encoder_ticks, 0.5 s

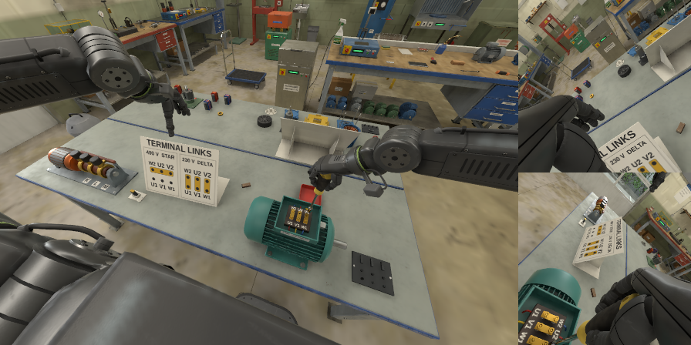R joints 114 39 -120 116 104 -34 -9, 448 -42 413, 3 -2 -100, 25 97 -1, 21, tips 12 21 104, 17 53 105, 3 56 105, -11 50 102, -23 52 92. L joints 8 109 4 124 83 -64 53, 443 371 528, 0 0 -100, -98 -21 0, 81, tips 13 10 103, 18 -89 104, 3 -90 105, -11 -90 102, -24 -88 86. Torso joints 936. Base. Camera 126 27 802, 61 21 -77, 33 -94 0
3345,2497,687,3370,3235,1666,1949,21,12,21,104,17,53,105,3,56,105,-11,50,102,-23,52,92,2136,3289,2090,3464,2998,1321,2648,81,13,10,103,18,-89,104,3,-90,105,-11,-90,102,-24,-88,86,936,0,0,2048

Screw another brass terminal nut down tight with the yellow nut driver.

3152,2422,904,3113,3547,1244,1152,6,13,48,94,17,40,100,4,42,99,-10,48,101,-23,53,92,2140,3287,2086,3467,2995,1320,2649,81,13,10,103,18,-89,104,3,-90,105,-11,-90,102,-24,-88,86,937,0,0,2048
